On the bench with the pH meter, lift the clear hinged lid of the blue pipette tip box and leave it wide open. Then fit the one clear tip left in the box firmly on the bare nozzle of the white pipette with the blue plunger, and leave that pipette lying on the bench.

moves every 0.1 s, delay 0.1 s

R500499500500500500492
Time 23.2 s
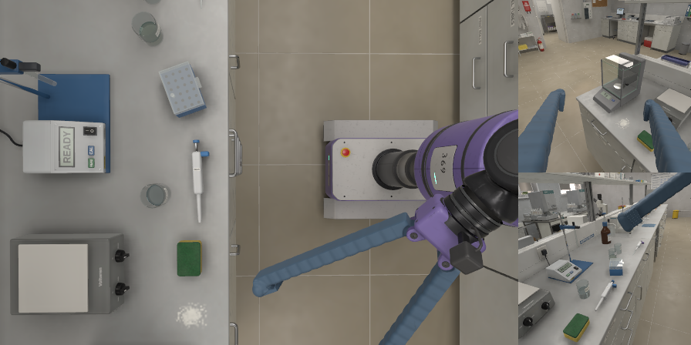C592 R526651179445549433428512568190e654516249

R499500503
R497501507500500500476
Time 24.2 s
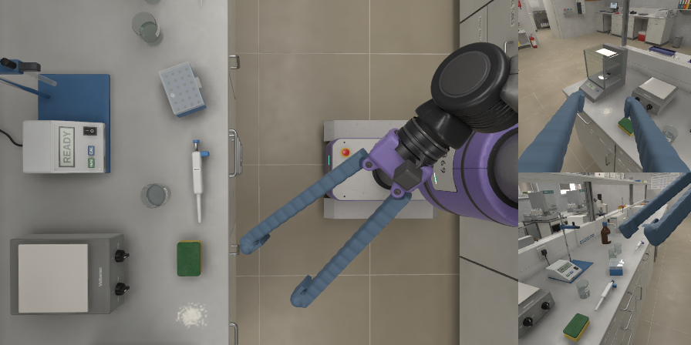C592 R511663209444552436431514571090e632520259

R481517546503504498500
R482518546503504498464
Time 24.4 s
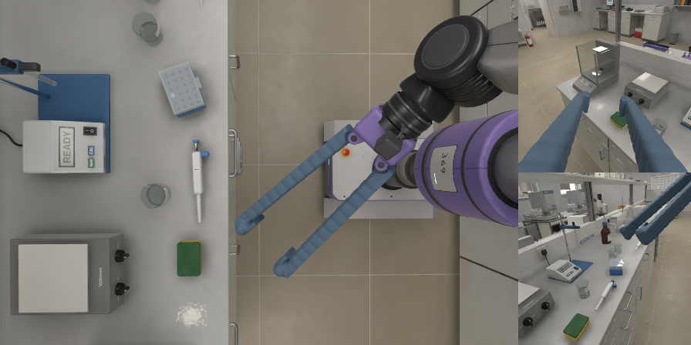C592 R507667219443554438433514573064e626522263

R484519545503505498500
R484519546503505498463
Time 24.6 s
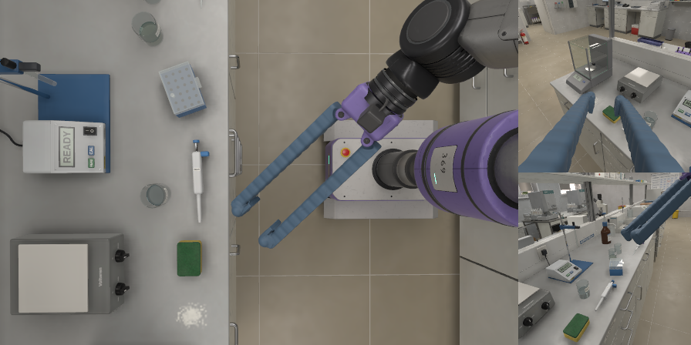C592 R503672229443555440435514575038e621524268

R486519546503504498500
R487520546503504498478
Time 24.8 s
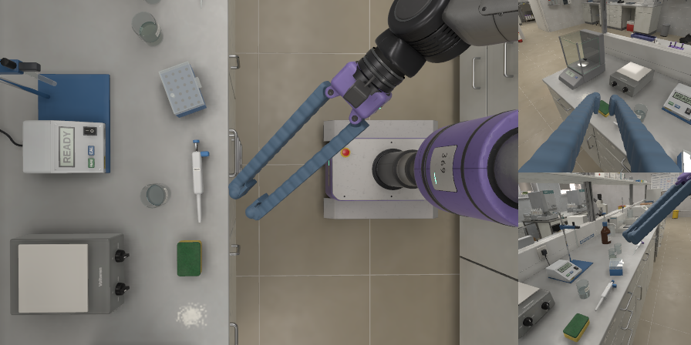C592 R500676239442557442437514576011e616527273

R487521547503504498500
R489521546503504498500
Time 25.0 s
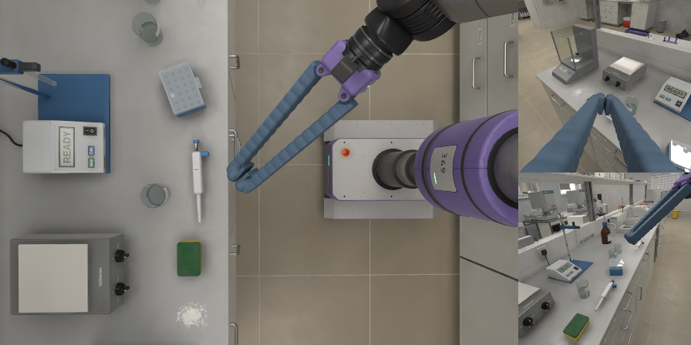C592 R497681250442559444439514578000e612529279

R491522546502504498500
R492523546502504498500
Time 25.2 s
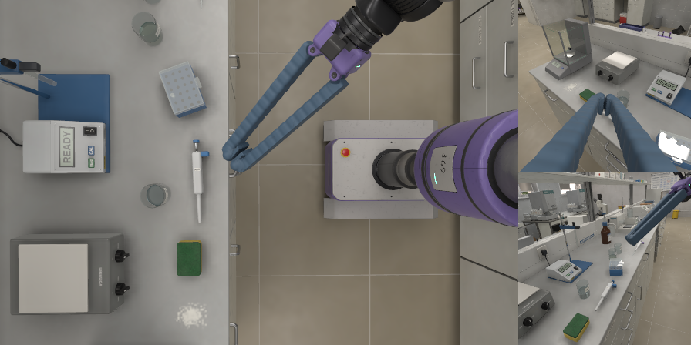C592 R495686260442560445441514579000e608533285

R492524545503504498500
R493525545503505498500
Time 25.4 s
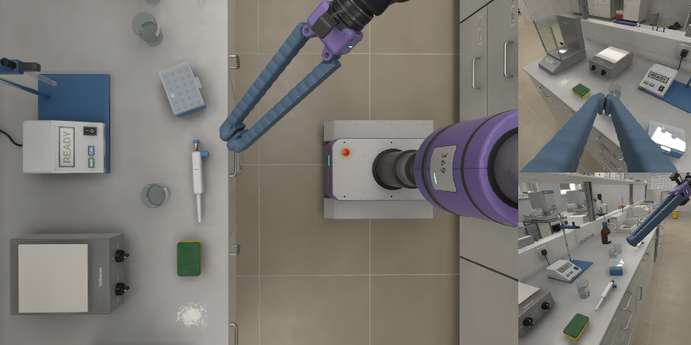C592 R493692270441562447443514581000e604536291

R495526545503505498500
R496527545503504498500
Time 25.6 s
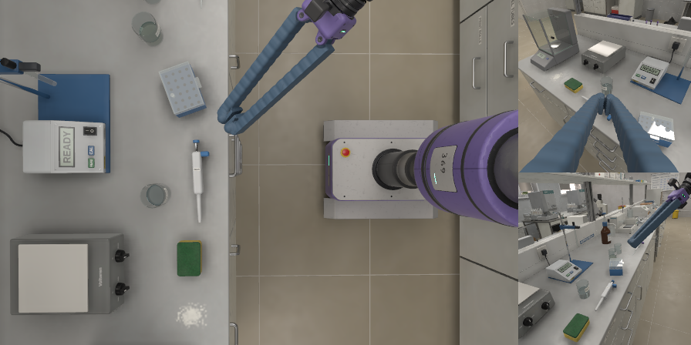C592 R492698280441563450445514583000e601540297

R496528543503504498500
R495531541503504498500
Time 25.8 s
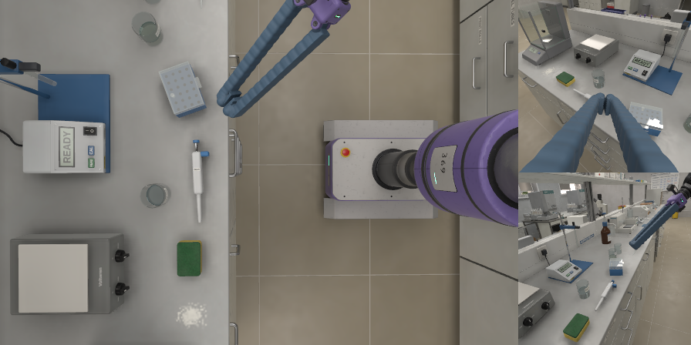C592 R491704290441565452447514584000e598545304

R496534539503504498500
R496537535503504498500
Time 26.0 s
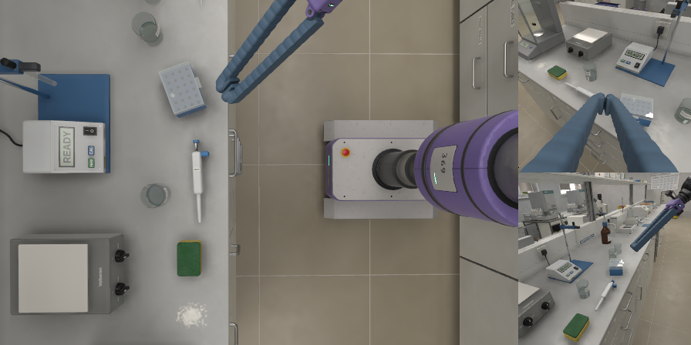C592 R490712299441566454449514585000e595550310

R495541529503504498500
R495544523503504498500
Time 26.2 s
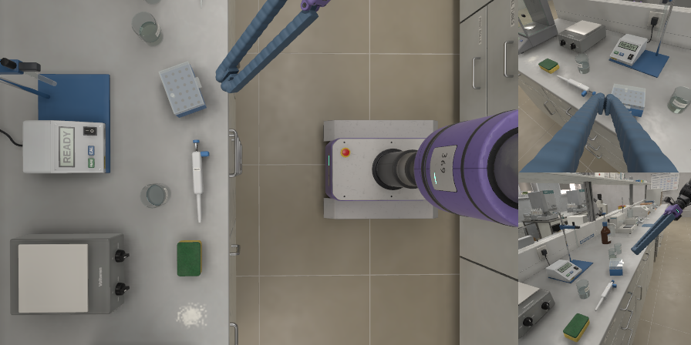C592 R489721305441568456451513586000e591556316

R494542516
R492535508502503499500
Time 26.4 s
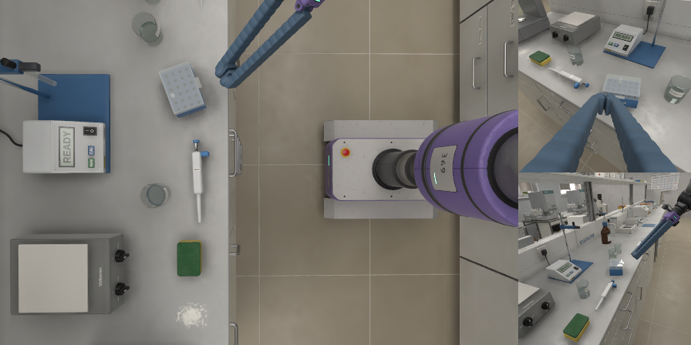C592 R487731309441569458453513587000e586563320

R493525503
R496516499
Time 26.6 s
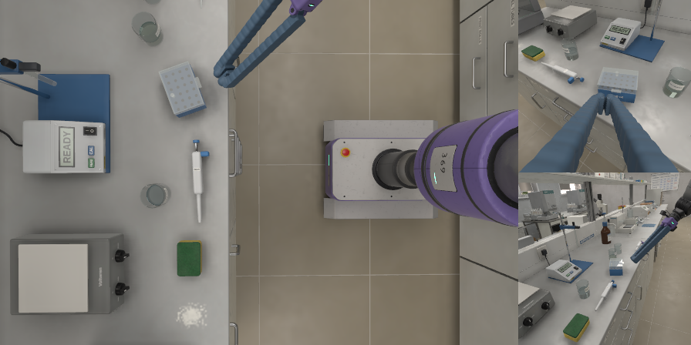C592 R485738310441569459454513588000e583567322

R498507499
hold
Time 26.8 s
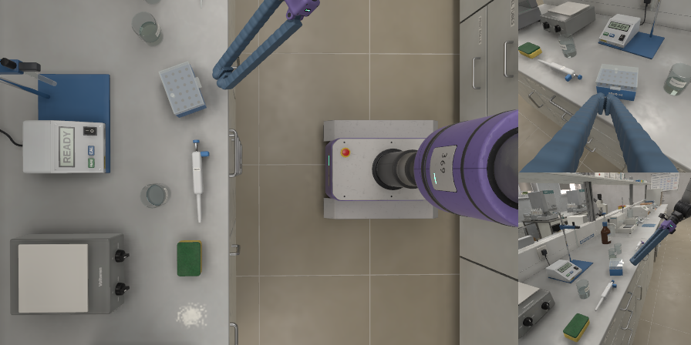C592 R485740310441570459455513588000e581568322

hold
hold
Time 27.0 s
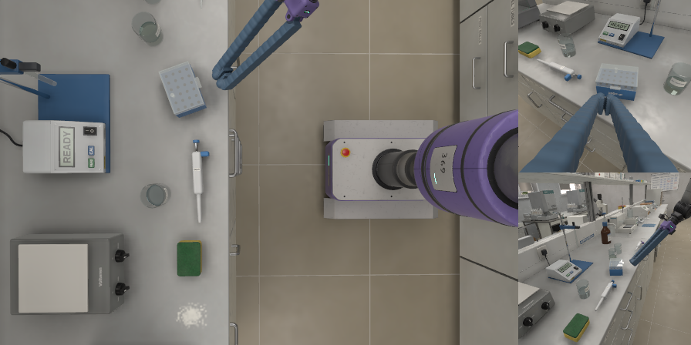C592 R484740310441570460455512588000e581568322

hold
hold
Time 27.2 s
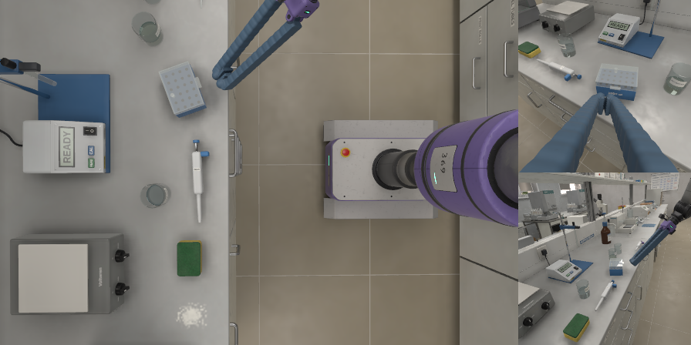C592 R484740310441570460455512588000e581568322

hold
R502497500
